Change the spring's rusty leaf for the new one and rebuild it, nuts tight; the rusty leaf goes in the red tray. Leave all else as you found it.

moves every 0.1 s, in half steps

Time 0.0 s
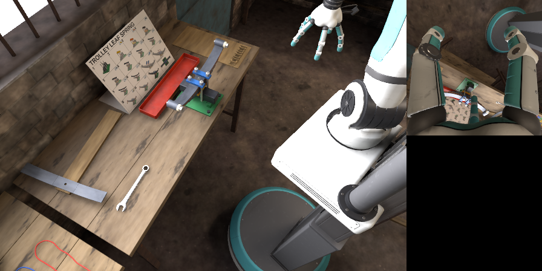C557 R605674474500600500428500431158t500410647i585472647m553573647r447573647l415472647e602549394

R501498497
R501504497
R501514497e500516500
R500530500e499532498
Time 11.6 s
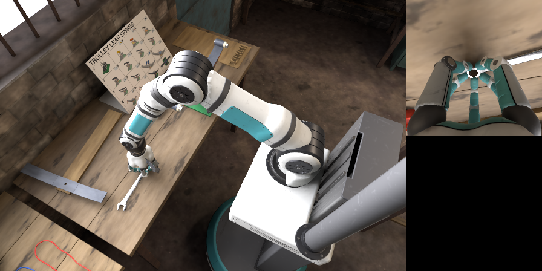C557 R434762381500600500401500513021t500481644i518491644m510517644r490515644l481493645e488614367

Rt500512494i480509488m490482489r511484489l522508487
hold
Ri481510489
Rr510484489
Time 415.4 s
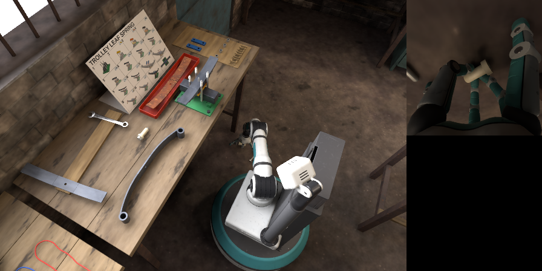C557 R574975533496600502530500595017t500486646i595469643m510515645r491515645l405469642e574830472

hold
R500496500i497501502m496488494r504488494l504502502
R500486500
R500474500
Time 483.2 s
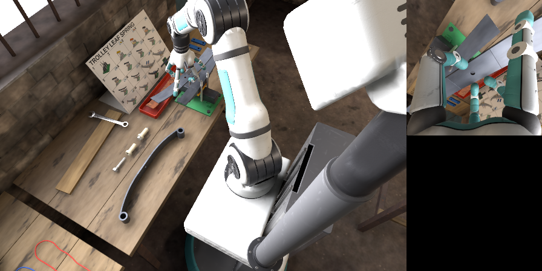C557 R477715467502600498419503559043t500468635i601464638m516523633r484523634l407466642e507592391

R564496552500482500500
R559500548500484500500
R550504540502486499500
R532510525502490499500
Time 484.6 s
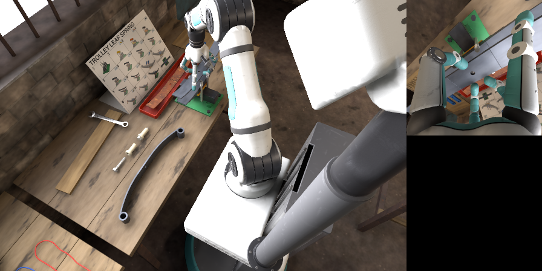C557 R490719478502600498412502548043t500468635i601464638m516523633r484523634l407466642e512598399

hold
R497498497503498501500
R495504498503500503500
R495506498
R499508498503500501500
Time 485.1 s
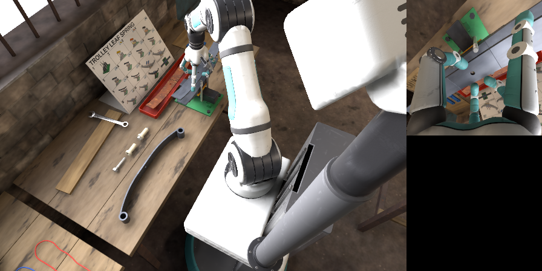C557 R489721478500600500412501548043t500468635i601464638m516523633r484523634l407466642e512598400

R501508497
R501508497
R501508497
R502508495
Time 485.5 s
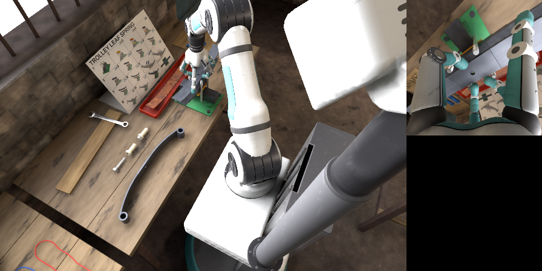C557 R488724479500600500412500547043t500468635i601464638m516523633r484523634l407466642e511599401

R502508495
R503506497
R503500497
Rr495480490
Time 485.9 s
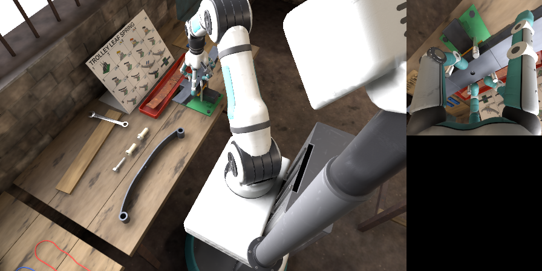C557 R489727479500600501412500547043t500468635i601464638m516523633r484523634l407466642e511600402

hold
hold
R501502497
R501510497
R503514497
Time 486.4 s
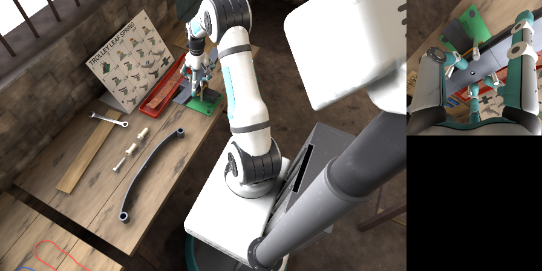C557 R489729479500600501412500547043t500468635i601464638m516523633r484523634l407466642e511601402

R501514497
R501510497
R501506497
R501504497
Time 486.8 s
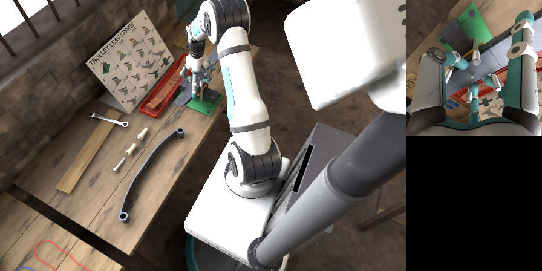C557 R489732479500600501412500547043t500468635i601464638m516523633r484523634l407466642e511603403

R501502497
R501502497
R503502497
hold
R501502497
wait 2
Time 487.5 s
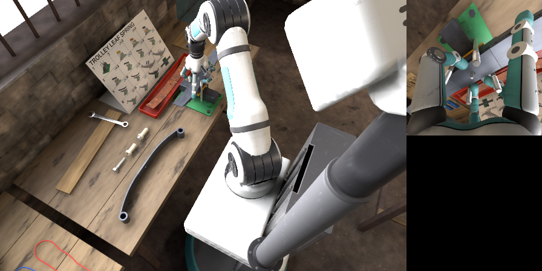C557 R489732479500600500412500547043t500467635i601464638m516523633r484523634l407465642e510603404

R501494497500500500500
hold
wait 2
R501492497
hold
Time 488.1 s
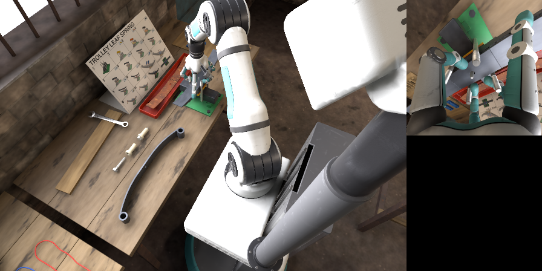C557 R489732478501600500412500547043t500467635i601464638m516523633r484523634l407465642e510603404

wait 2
R501498497t500516489i499503501m498487492r500487494l502504502
Rt500505497i500501500m500496498r499496498l501501500
Rt500500501i501500500m501500500r499500500l501500500
Rt500499501m501501500r499501500l501500500
Rt500498502l500501500
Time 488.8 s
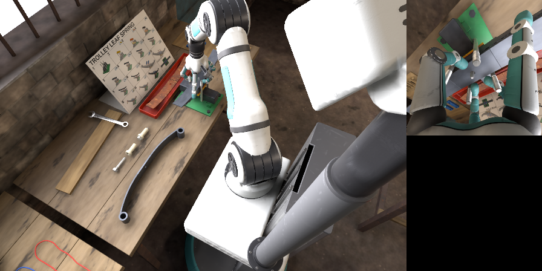C557 R489732478500600500412500547044t500467635i600463639m516524634r484524634l407465642e510603404

Rt500498502m502501500r498501500l500501501
Rt500494505i502500499m503503500r496503500
Rt500494505i505501497m506506504r493506504l495501498
Rt500494504i506501496m507507505r492507505l491502496
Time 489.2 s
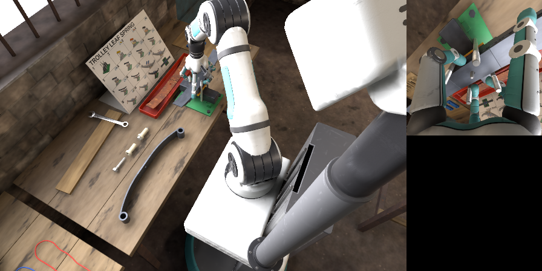C557 R489732478501600500412500547055t500461641i604463636m519528635r481528635l405465642e510603404

Rt500500499i509501494m506506505r493506505l483500489
Rt500503497i508502494m505504503l482500487
Rt500504496m503501501l485499487
Ri507501494r498499500l491499492
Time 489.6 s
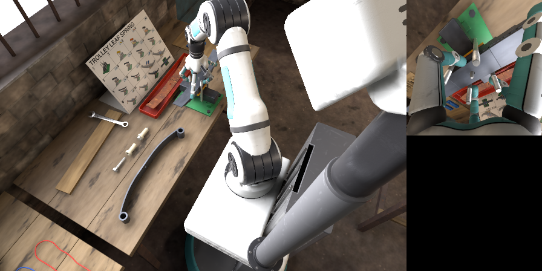C557 R488732479500600500412500547062t500464638i612464630m523532639r477533639l387465629e510603404

Ri506500494m501499500l498498498
Ri505499495m500498500r499497500
Ri500499500m500497499r500497499l502499502
Ri497499502r500496499
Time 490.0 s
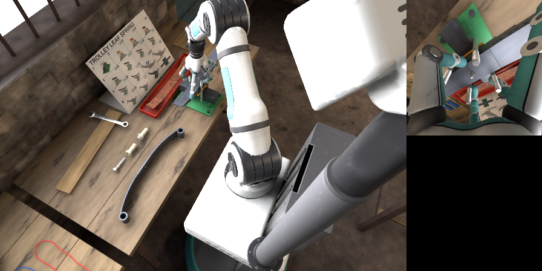C557 R488732479500600500412500547060t500464637i617464626m523532639r477532639l386463628e510603404

Ri496500504m499497499
Ri497500502m499497499r500496499
R503496497m499496498r501496498
R503490497r501495498
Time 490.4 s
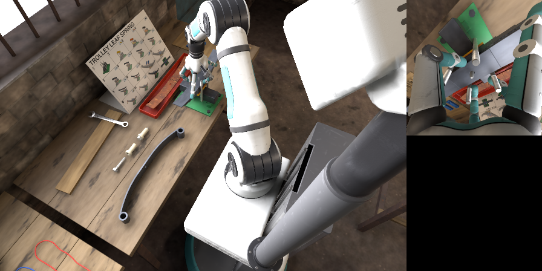C557 R488732479500600500412500547058t500464637i611464631m522530638r478531638l389464631e510603404

R505480496i497501502
R505464496i504499496m500497499
R502448495i504499496m500497499r500496499
R501436496i507497493r499496499
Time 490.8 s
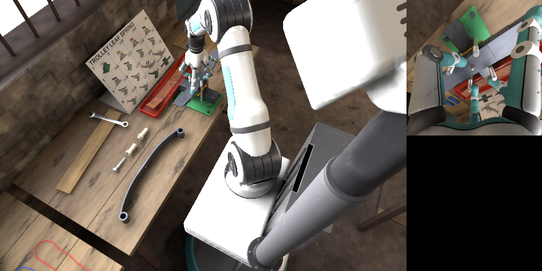C557 R489724478500600501412500547055t500464637i609465633m520529637r480528637l389464631e511600401

R497436484i504498496
R486454448m501500500r499500500
R474474412i504499496m500502501r500502501
R466486395r500503501
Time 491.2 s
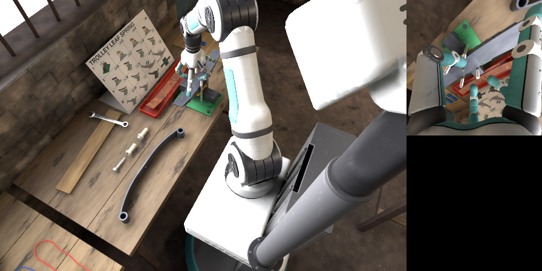C557 R485715465500600501412500547054t500464637i610464632m521528637r479527637l389464631e512591391

R465494391i503499497
R467498391
R470498392
R470496394
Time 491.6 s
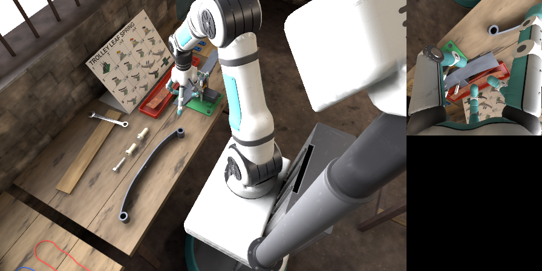C557 R477715441501600501412500547055t500464637i610464632m521529637r479529637l389464631e510582377

R468498393i504499496
R468498393
R468498393
R468498395
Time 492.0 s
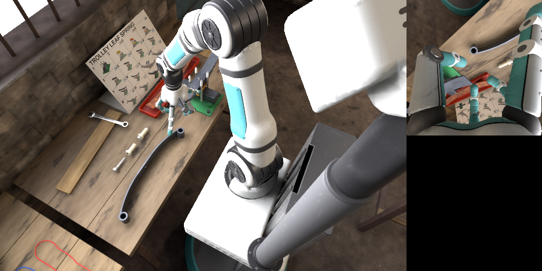C557 R469715418501600501412500547055t500464637i611464631m521529637r479529637l389464631e510577365

R468498395
R468498395
R468498395
R468498395
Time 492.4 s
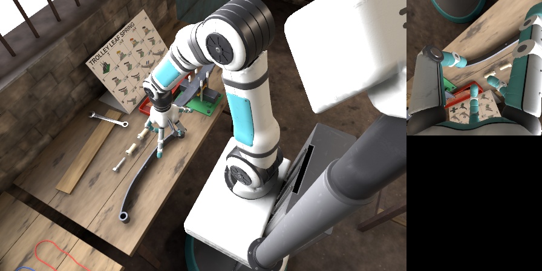C557 R462715395501600501412500547055t500464637i611464631m521529637r479529637l389464631e511574354

R468498393
R468500393497498503500
R468500395
R466498395
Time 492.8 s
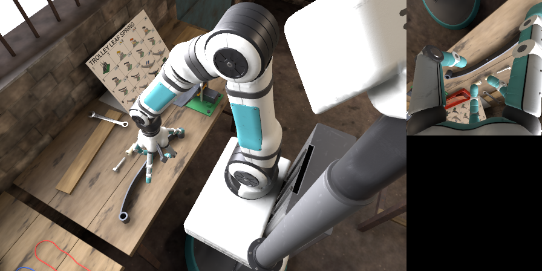C557 R454715371500600501411499547055t500464637i611464631m521529637r479529637l389464631e513573346

R466498395
R466498395
R466500395
R466504395
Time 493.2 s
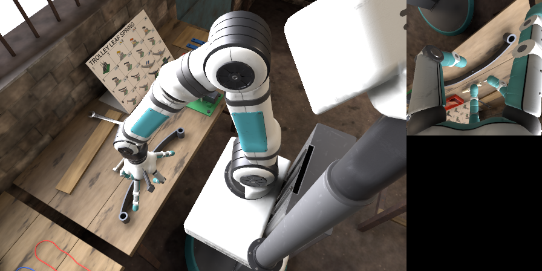C557 R446715347500600501411499546055t500464637i611464631m521529637r479529637l389464631e511573341

R468512399
R470528411
R477542427
R486544460
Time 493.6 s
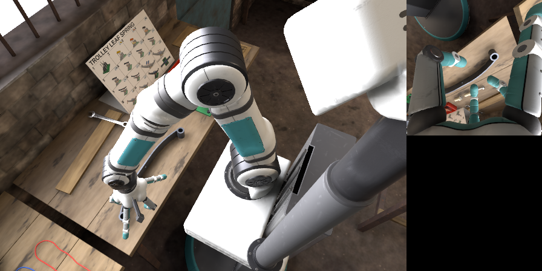C557 R441722329500600501411499546056t500464637i611464631m521529637r479529637l389464631e501576335

R495536487
R498518501
R501504502498500501500
hold
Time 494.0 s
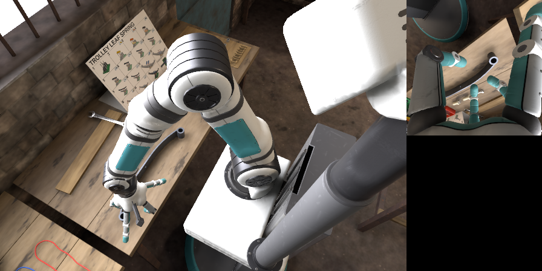C557 R440726329500600500411500546056t500464637i611464631m521529637r479529637l389464631e495578334

hold
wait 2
R503500503
R504500505
hold
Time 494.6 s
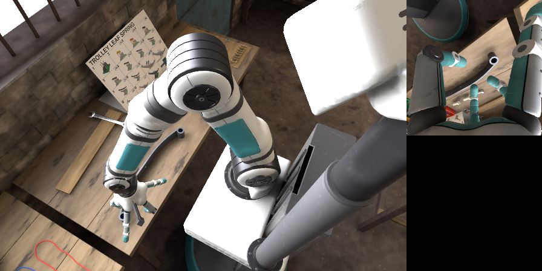C557 R440726329500600500411500547056t500464637i611464631m521529637r479529637l389464631e495578335

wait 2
Rt500498501m501502501r499502501
Rt500487507m507510507r493510507
Rt500468512m519526512r481526512
Rt500457509m526535509r475535509
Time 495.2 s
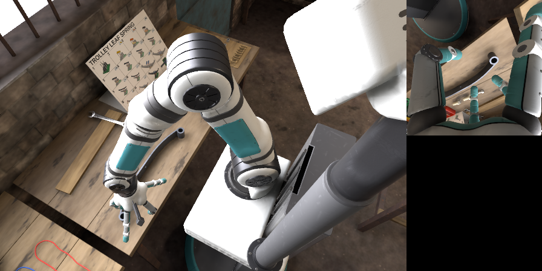C557 R440726329500600500411500546096t500443647i611464631m533545647r467545647l389464631e495578335

Rt500462503m524533503r476533503
Rr485521498
Rt500488497m507511497r492511497
Rr497504498
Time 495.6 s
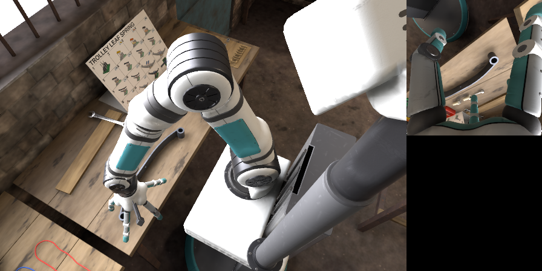C557 R440726329500600500411500546158t500412647i611464631m552572647r448572647l389464631e495578335

Rt500497499
hold
R501492502
R501482502e500484500
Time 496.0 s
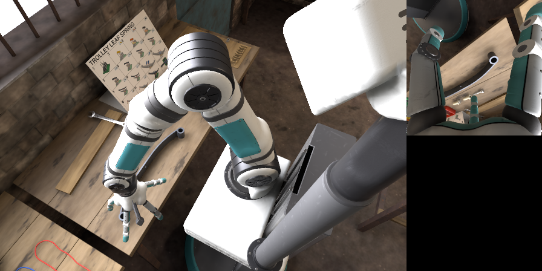C557 R440725329500600500411500546158t500409646i611464631m552573646r447573646l389464631e496577335

R503470501e496468499
R503458501e497460499
R503450501e506456500
R503448501e508456499
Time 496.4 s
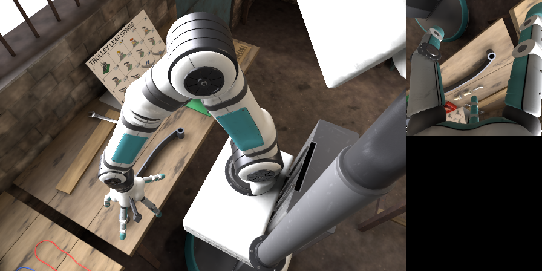C557 R440715329500600500411500546158t500410646i611464631m553573646r447573646l389464631e496569335

R503454501e502458499
R503456501e500458500
R503456501e500458500
R503456501e500458500
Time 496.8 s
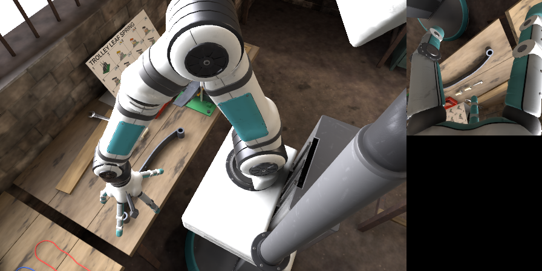C557 R440706329500600500411500546158t500410646i611464631m553573646r447573646l389464631e497560335

R503458501e497460499
R503458501e497460499
R503458501e497460499
R503460501e497460499
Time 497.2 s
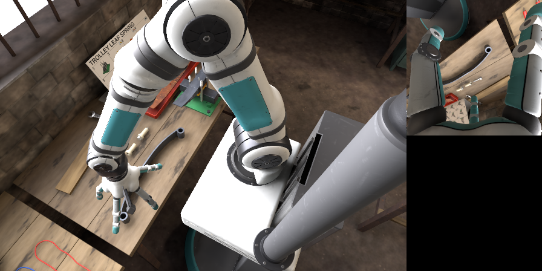C557 R440697329500600500411500546158t500410646i611464631m553573646r447573646l389464631e497550335

R503460501e497460499
R503458501e497460499
R503456501e500458500
R503458501e497460499
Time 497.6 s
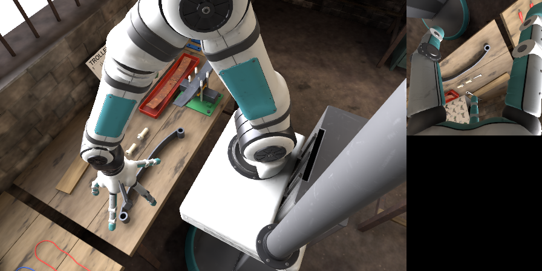C557 R440688329500600500411500546158t500410646i611464631m553573646r447573646l389464631e497541335

R503464501e493462498
R503476501e487470498
R503488501e491484499
hold
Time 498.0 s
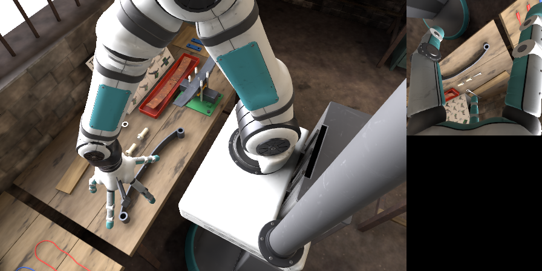C557 R440684329500600500411500546158t500410646i611464631m553573646r447573646l389464631e495535335

hold
hold
hold
hold
B501497500
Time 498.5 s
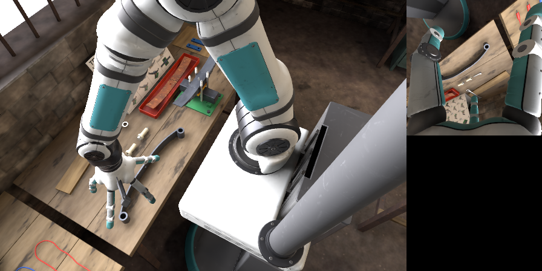C557 R440684329500600500411500546158t500410646i611464631m553573646r447573646l389464631e495535335

B503491500
B505484500
B508476500
B511468501
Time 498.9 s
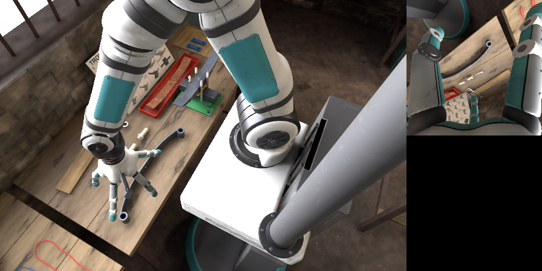C557 R441683336500600500411500546158t500410646i611464631m553573646r447573646l389464631e497535342

B513462501
B515456501
B516450501
B518445501
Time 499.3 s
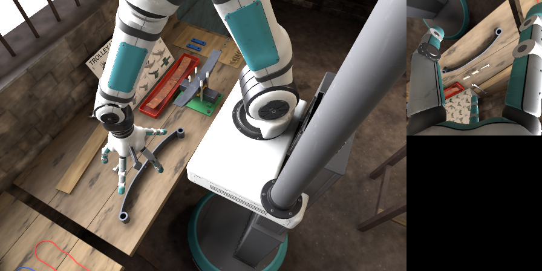C557 R444684356500600500411500546158t500410646i611464631m553573646r447573646l389464631e499535361

B520441501
B521438501
R501498502 B521436501
B522434501
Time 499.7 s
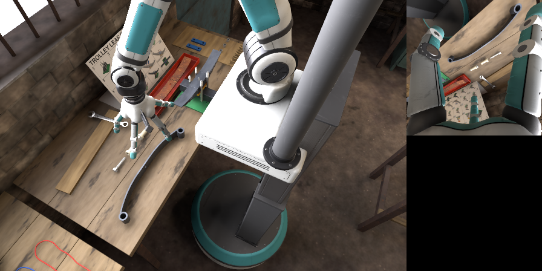C557 R449683384500600500411500546158t500410646i611464631m553573646r447573646l389464631e504535390

B522434501
B521434501
B521436501
B521438501
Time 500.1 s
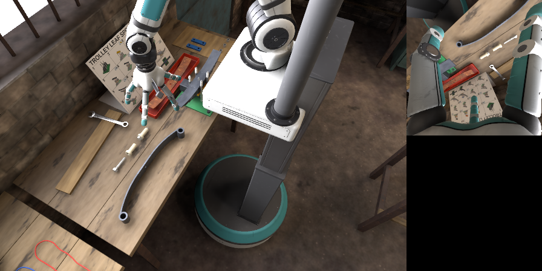C557 R453683414500600500411500546158t500410646i611464631m553573646r447573646l389464631e508535420

B520441501
B518445501
B516451501
B514456500
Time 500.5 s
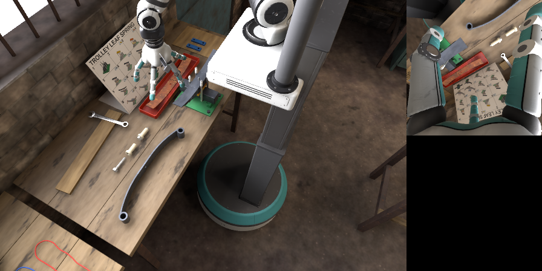C557 R457683439500600500411500545158t500410646i611464631m553573646r447573646l389464631e512535445

B513462500
B511469501
B508476501
B505484500
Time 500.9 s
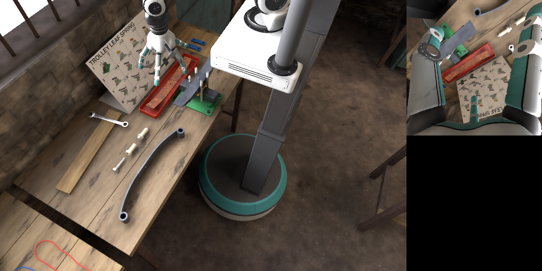C557 R459683454500600500411500545158t500410646i611464631m553573646r447573646l389464631e514535460

B503492500
hold
hold
hold
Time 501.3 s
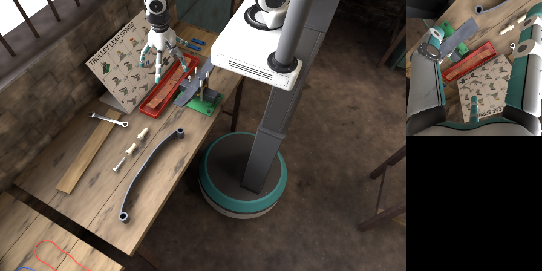C557 R459683456500600500411500545158t500410646i611464631m553573646r447573646l389464631e514535462

hold
hold
R498506488t500503500i502499498m499498500r501498500
R491516467t500506500m497495500r503495500
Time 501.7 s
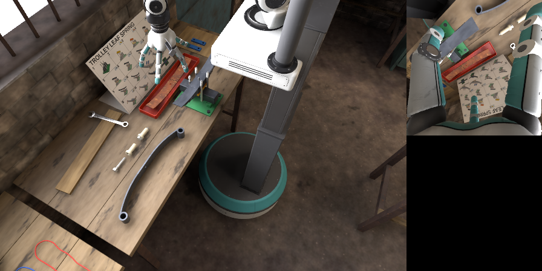C557 R459684455500600500411500545158t500410646i611464631m552573646r447572646l389464631e513535461

R483530444t500509500m495492500r505493500
R478538429t500510500m494491500r506492500
R475544420t500510500m494491500r507492500
R473546414t500508500m494491500r507491500
